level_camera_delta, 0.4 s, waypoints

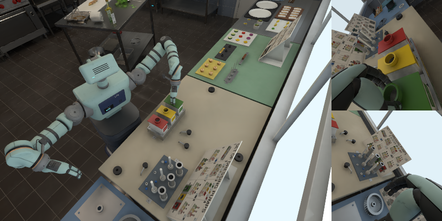R -440 717 277, 0 100 0, 98 0 -21, 64, tips 13 1 105, 20 77 105, 5 77 105. L -8 875 811, 1 99 14, 10 -14 98, 32, tips 14 -17 104, 20 -61 105, 5 -61 105. Base. Camera 1019, -5 77 64, 100 7 0

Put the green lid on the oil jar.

R500500500500500500501t500499500i500500500m500500500 L501503497496500501485t499485497i499508498m500506499
